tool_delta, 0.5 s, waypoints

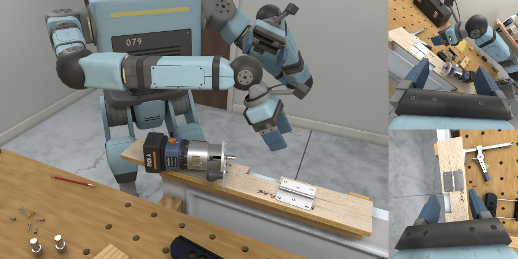R 200 429 644, 51 84 -20, -38 1 -93, 61. L 190 307 866, -21 34 -92, -91 -40 6, 94. Camera 1574, 0 54 84, 100 0 0

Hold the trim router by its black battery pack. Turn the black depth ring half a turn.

R413511419507520494514 L457555548526491467500
